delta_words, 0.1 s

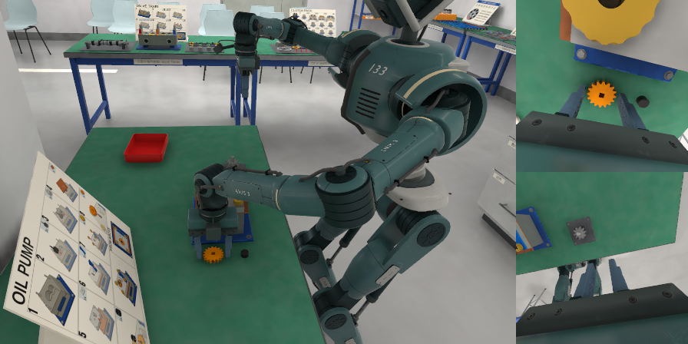R -27 379 1114, 0 100 0, -14 0 99, 26. L -82 619 628, -1 100 0, 99 1 13, 58. Base. Camera 638, 2 52 85, 100 -4 0

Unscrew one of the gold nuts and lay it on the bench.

R right 0 L left 1 up 31 away 1 cw 1 B500500500
